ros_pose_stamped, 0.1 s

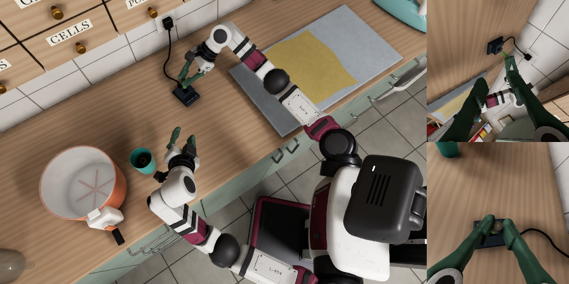R 609 -381 105, 55 44 -71, 61 -79 -1, 12. L 544 -139 183, 21 -83 -52, 84 -12 54, 34. Camera 391 148 960, 8 -35 -93, -98 -20 -1
right_pose: {position: {x: 0.6089, y: -0.3815, z: 0.1051}, orientation: {x: -0.875, y: -0.298, z: -0.360, w: 0.127}}
right_gripper: {position: 0.0120}
left_pose: {position: {x: 0.5441, y: -0.1394, z: 0.1834}, orientation: {x: 0.734, y: 0.471, z: -0.155, w: 0.464}}
left_gripper: {position: 0.0342}

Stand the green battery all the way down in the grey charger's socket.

right_pose: {position: {x: 0.6089, y: -0.3812, z: 0.0935}, orientation: {x: -0.876, y: -0.295, z: -0.359, w: 0.127}}
right_gripper: {position: 0.0057}
left_pose: {position: {x: 0.5441, y: -0.1395, z: 0.1834}, orientation: {x: 0.734, y: 0.471, z: -0.154, w: 0.465}}
